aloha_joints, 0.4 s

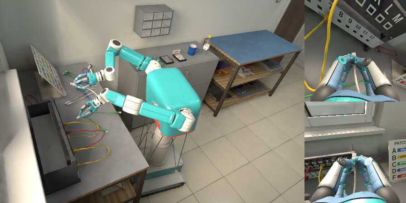R joints 104 59 -81 116 26 -75 -128, 615 -149 302, 98 4 -20, -12 -68 -72, 2, tips 0 -1 120, 6 0 123, 0 14 122, -16 0 122. L joints 118 9 -107 73 62 -67 -80, 610 -61 111, 80 8 -59, 60 -9 80, 6, tips 0 1 122, 6 0 123, 0 -18 122, -12 0 122. Torso joints 293. Base. Camera 644 985 1164, -34 -68 -66, -93 33 14
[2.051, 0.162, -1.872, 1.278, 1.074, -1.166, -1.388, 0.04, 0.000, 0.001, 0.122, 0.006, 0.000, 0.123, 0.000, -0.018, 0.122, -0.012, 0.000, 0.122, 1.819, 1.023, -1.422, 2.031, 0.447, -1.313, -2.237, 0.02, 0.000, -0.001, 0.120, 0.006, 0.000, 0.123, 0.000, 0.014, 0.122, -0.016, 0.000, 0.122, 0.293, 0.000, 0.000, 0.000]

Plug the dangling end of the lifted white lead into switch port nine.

[1.932, 0.112, -1.821, 1.139, 0.936, -1.218, -1.966, 0.00, 0.000, -0.025, 0.100, -0.029, 0.000, 0.089, 0.000, 0.018, 0.094, 0.021, 0.000, 0.094, 1.638, 1.132, -1.479, 2.041, 0.376, -1.077, -2.221, 0.00, 0.000, 0.012, 0.111, -0.020, 0.000, 0.102, 0.000, -0.011, 0.105, 0.011, 0.000, 0.105, 0.292, 0.000, 0.000, 0.000]
